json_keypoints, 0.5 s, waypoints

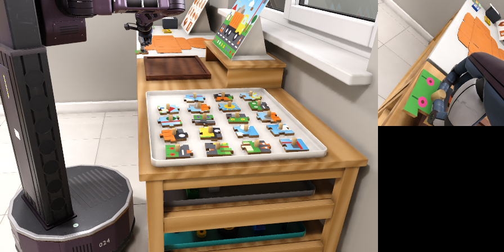R 468 90 802, 1 4 -100, 58 81 4, 2, tips 14 27 90, 16 47 92, 5 37 55, -8 35 48, -18 34 44. Base. Camera -445 -1206 1161, 62 65 -43, 73 -68 2
{"arm": {"points": [467.5, 85.3, 922.1, 462.0, 80.8, 801.8, 474.9, 98.9, 802.6], "thumb": [13.8, 27.3, 90.4], "index": [15.6, 46.8, 91.6], "middle": [5.4, 37.4, 54.6], "ring": [-8.0, 35.5, 48.1], "little": [-18.4, 34.2, 43.6]}, "base": [0.0, 0.0, 0.000]}

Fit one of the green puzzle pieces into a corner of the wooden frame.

{"arm": {"points": [467.2, 81.9, 912.7, 462.6, 78.8, 792.4, 474.2, 95.0, 793.2], "thumb": [14.0, 30.8, 89.2], "index": [16.4, 42.4, 89.4], "middle": [5.4, 37.5, 54.6], "ring": [-8.1, 35.1, 48.5], "little": [-18.2, 34.2, 43.4]}, "base": [0.0, -0.2, 0.001]}
